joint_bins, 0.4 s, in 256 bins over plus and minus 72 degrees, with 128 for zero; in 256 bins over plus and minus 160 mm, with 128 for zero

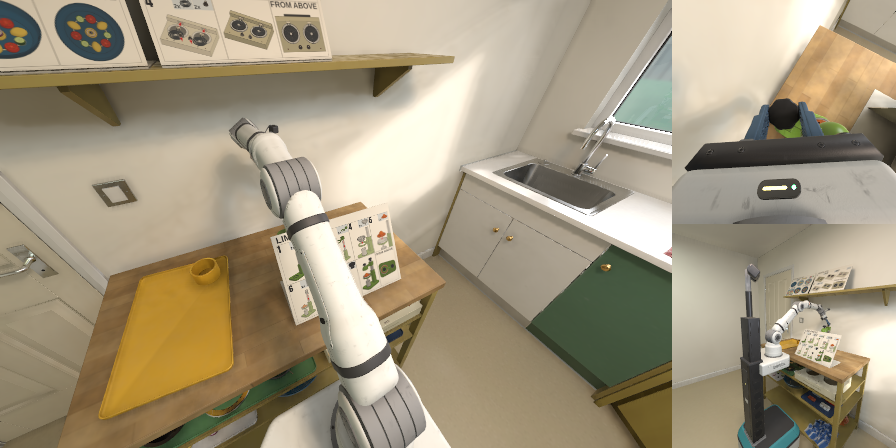R joints -3 45 52 -32 66 66, 817 -73 318, 33 -47 -82, -82 -58 0, 41. Torso joints 564. Base. Camera 1 110 726, 69 -35 -63, -46 -89 0

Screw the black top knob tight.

127 141 103 126 151 142 85 128 128 128 128
